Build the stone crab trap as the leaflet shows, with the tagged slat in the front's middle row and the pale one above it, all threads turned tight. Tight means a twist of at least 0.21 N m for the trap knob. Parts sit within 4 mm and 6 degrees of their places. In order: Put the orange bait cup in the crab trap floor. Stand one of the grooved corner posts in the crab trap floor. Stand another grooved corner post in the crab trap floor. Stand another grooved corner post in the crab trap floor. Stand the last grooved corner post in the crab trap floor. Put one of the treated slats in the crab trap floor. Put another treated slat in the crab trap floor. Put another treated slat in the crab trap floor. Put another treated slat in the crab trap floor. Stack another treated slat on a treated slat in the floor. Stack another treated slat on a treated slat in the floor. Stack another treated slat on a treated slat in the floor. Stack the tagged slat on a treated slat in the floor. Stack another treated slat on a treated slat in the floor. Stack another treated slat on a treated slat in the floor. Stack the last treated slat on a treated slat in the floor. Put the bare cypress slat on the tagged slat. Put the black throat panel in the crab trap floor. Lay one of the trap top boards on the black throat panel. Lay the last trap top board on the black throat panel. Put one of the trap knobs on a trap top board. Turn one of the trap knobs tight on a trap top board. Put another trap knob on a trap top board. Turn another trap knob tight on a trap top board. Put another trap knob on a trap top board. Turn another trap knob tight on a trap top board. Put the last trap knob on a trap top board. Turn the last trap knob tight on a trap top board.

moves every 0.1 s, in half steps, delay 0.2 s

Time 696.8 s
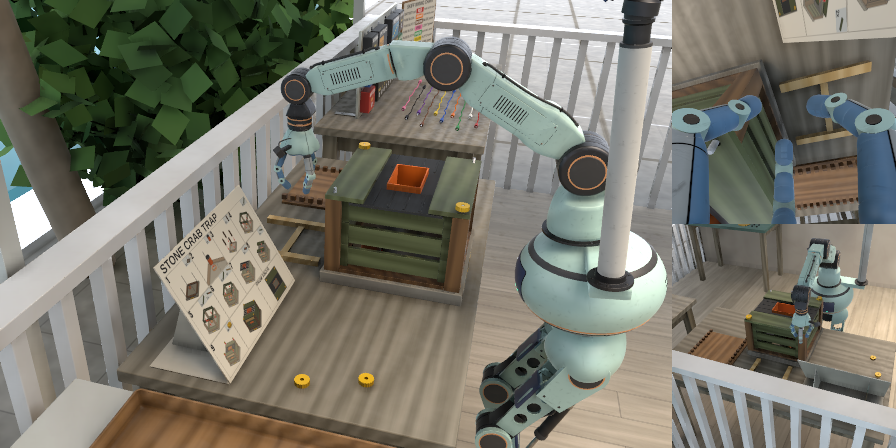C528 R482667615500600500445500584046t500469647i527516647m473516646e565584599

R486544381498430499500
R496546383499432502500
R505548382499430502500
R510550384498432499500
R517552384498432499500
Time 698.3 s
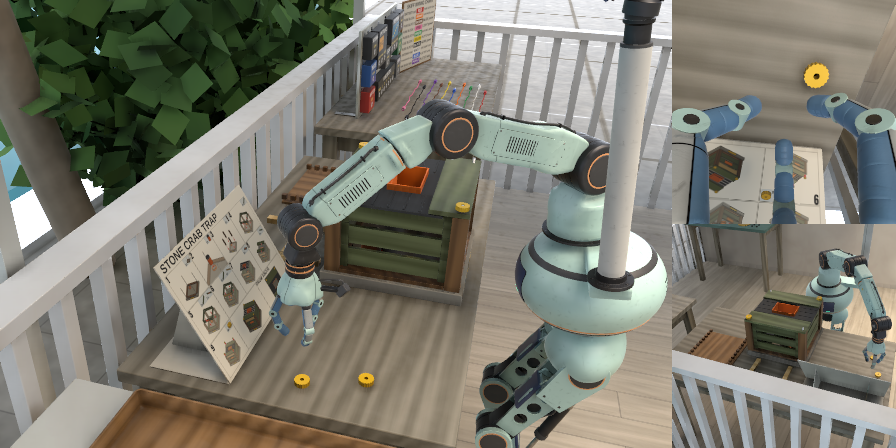C528 R488710520500600500441500419046t500469647i527516647m473516646e558605552

R501552485
R501528498
R500508500500500500500
R500500500
hold
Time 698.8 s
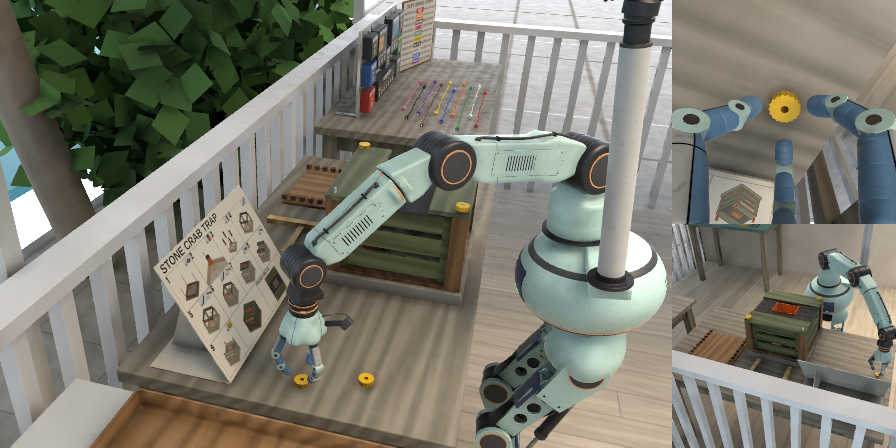C528 R490724511500600500456500410046t500469647i527516647m473516646e558619545

R500502500
R498510499
R496520499
R498524499
R500524500
R500522500499500502500
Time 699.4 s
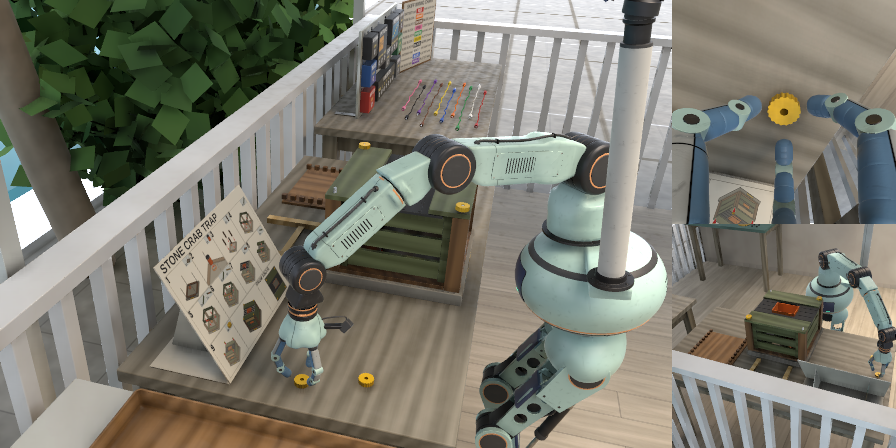C528 R489726511500600500456500410046t500469647i527516647m473516646e557621544

R500518500
R500510500
hold
hold
Rt500508500i493496500m506497500
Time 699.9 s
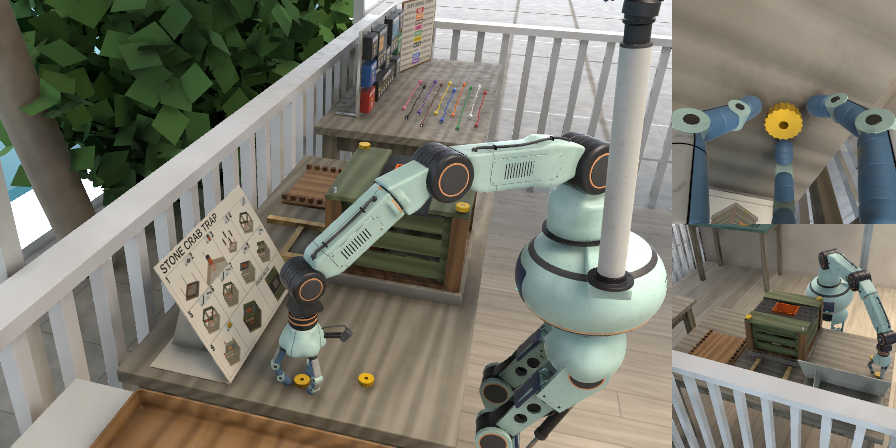C528 R489731511499600500456500410046t500469647i527516647m473516646e557625544

Rt500513500i489494500m510494500
Rt500513500i489494500m510494500
Rt500509500i489494500m510494500
Rt500504498i496497498m504498498
Rt500509495i489493493m511494494
Rt500514492i483490489m517490489
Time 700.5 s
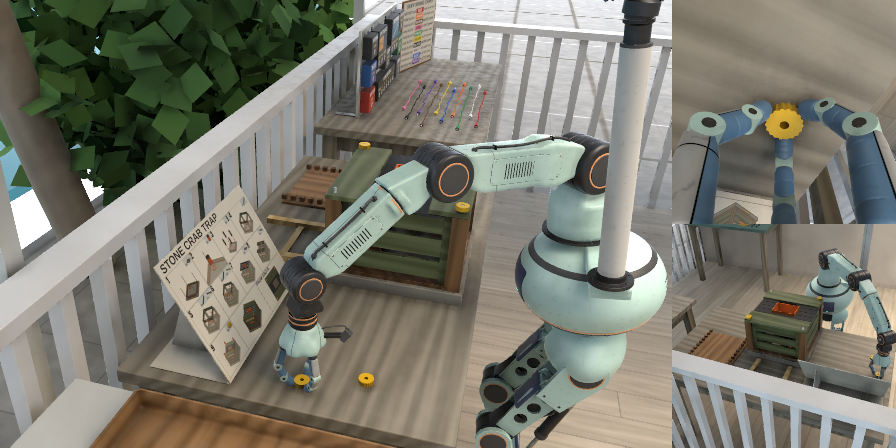C528 R489731511499600500456500410028t500479648i519511648m480512648e557625544

Rt500515492i482489489m518489489
R500496500m517490491
R500484500m516490491
R500470500i483490491
R500466500
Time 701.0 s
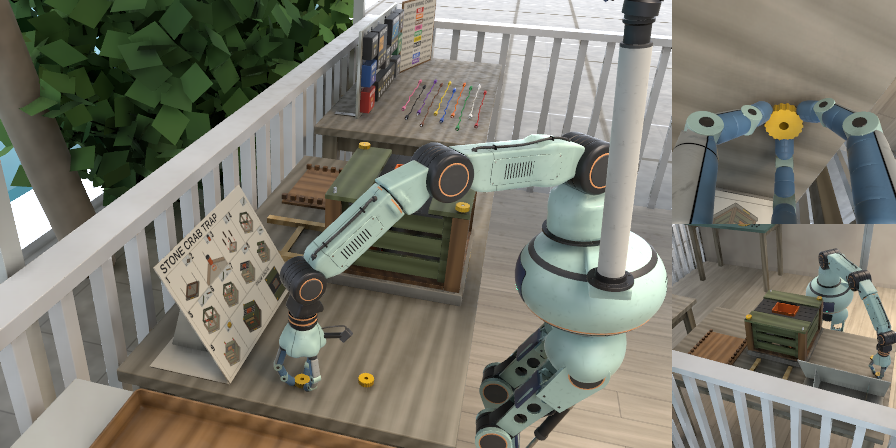C528 R489731511499600500456500410026t500480647i518511646m482511646e557625544

R500470500
R500482500
hold
hold
R498478516500490500500
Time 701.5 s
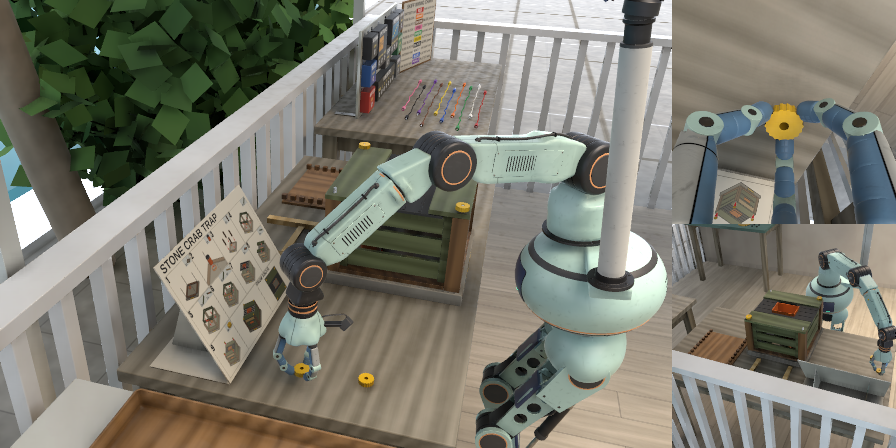C528 R489724511499600500456500410026t500480646i518511646m481511646e558619544

R495452535500480500500
R492428559500472500500
R491416578501466498500
R490408588501464498500t500514494m516489492
R490408593501462498500
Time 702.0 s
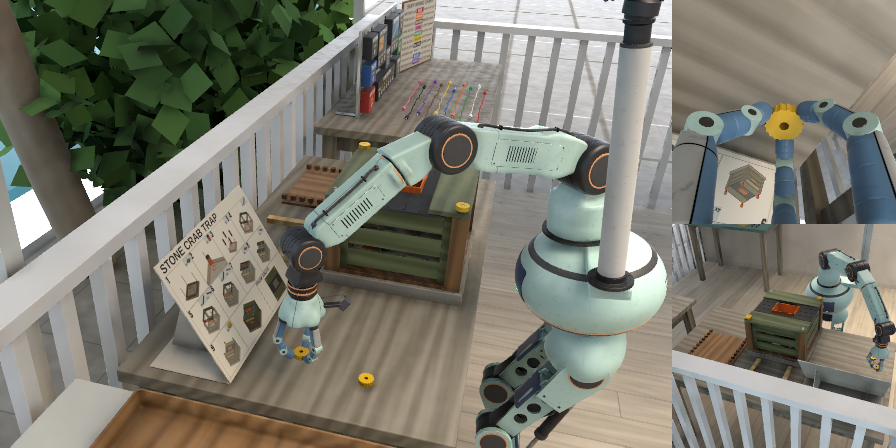C528 R488715518499600500469500405026t500480646i518511646m481511646e558609549

R492410593501462498500
R491412595501462498500
R497418597501462498500
R502422601500460500500
R509426604500460500500i484489491m516489491
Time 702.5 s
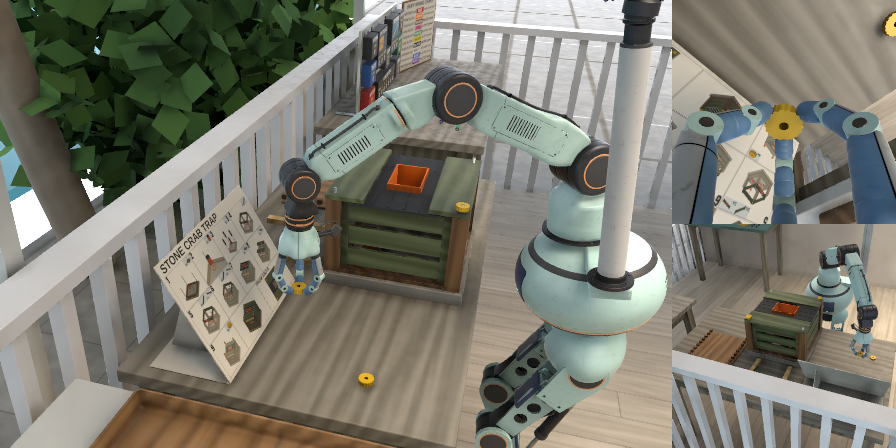C528 R486690543499600500504500400026t500480646i518511646m481511646e562589564

R514428608501460498500
R522438609503460499500
R527444613502460501500
R535452614501460498500
R543458617501460498500
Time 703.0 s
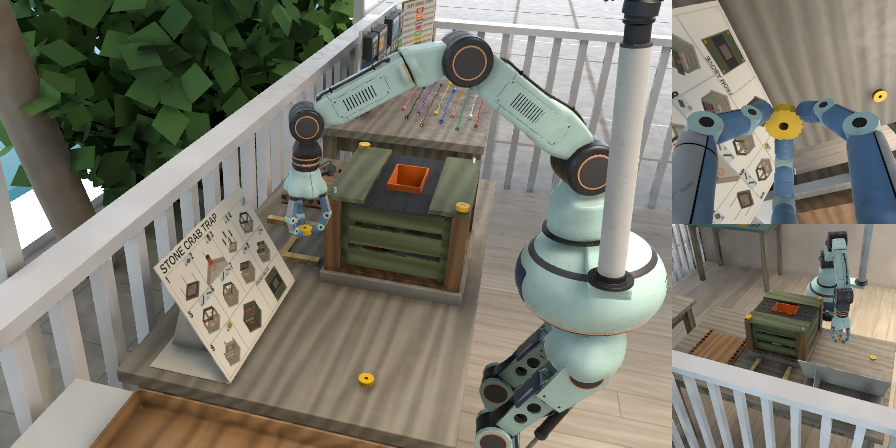C528 R489670573499600499541500409026t500480647i518511646m481511646e570575579

R545464616501462498500
R547470612502462501500
R542480604502462501500
R537492589501466498500
R521516551501480498500
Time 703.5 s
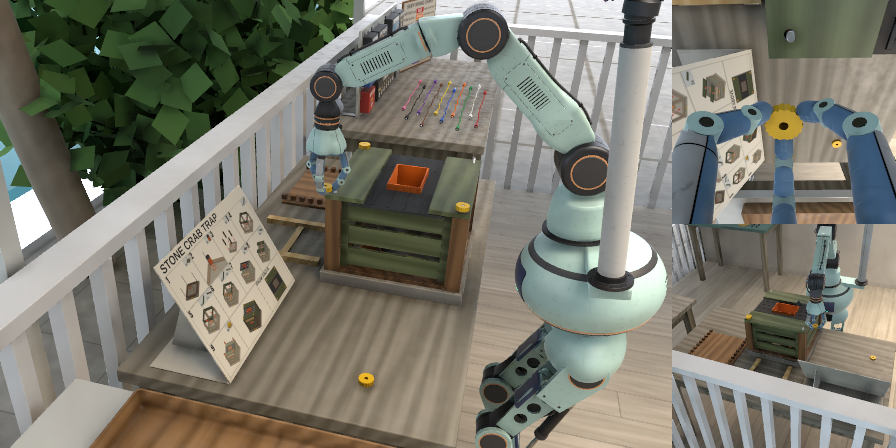C528 R500659604499600499572500430026t500480647i518511646m481511646e581564592

R507534516503492499500
R500528500
R498510499500500500500
Ri484488491
hold
